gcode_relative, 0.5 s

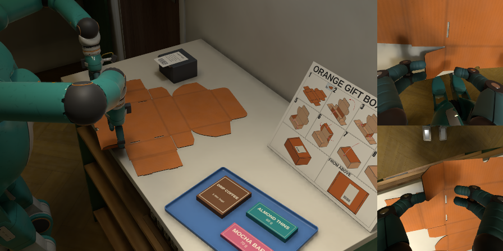R 381 -129 58, 0 19 -98, 1 98 19, 50, tips 0 -35 130, 12 32 130, -12 32 130. L 369 147 57, 0 -19 -98, -1 -98 19, 48, tips 0 33 130, 12 -32 129, -12 -32 129. Base. Camera 239 -1287 947, 25 76 -60, 95 -32 -1

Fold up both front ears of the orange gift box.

T1 G91 G1 X-0.1 Y1.4 Z1.8 A0.3 B0.1 C0.4 S42.5
T1 M100 (thumb) 0.0 -0.2 0.8
T2 G91 G1 X-0.1 Y-2.1 Z1.8 A0.0 B0.0 C0.0 S43.1
T2 M100 (index) 0.0 -0.1 1.8
T2 M100 (middle) 0.0 0.8 1.4
